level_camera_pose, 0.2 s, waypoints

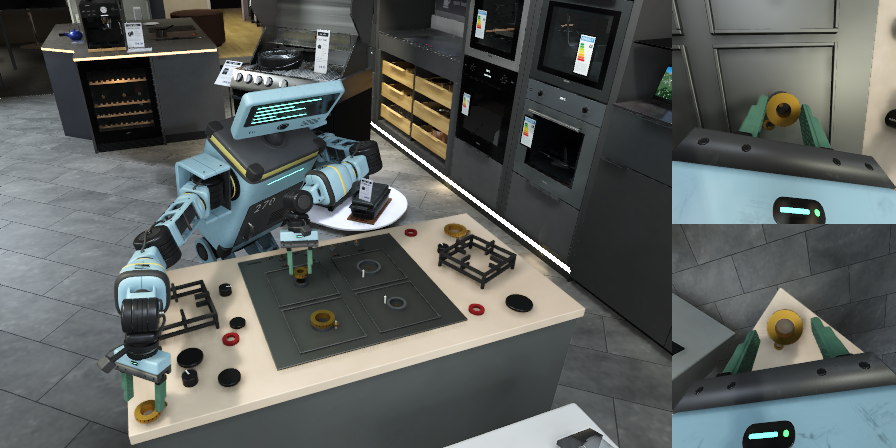R -420 889 799, -8 98 -19, -93 -1 36, 72. L -109 885 1291, 2 94 -35, -100 -1 -9, 45. Base. Camera 1812, 0 49 87, 100 0 0
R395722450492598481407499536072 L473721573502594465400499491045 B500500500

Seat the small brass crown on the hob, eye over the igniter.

L473725573502594465400499491032
